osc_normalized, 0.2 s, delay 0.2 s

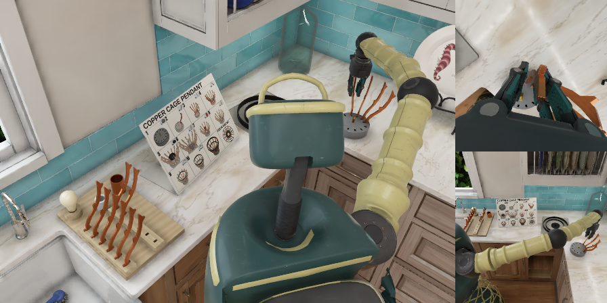R 914 -670 140, 4 -2 -100, -31 -95 0, 22. Base. Camera -445 257 1143, 72 -19 -66, -24 -97 1

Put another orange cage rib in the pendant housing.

[-0.015, 0.008, 0.010, 0.001, 0.000, -0.007, 0.39, 0.000, 0.000, 0.000]
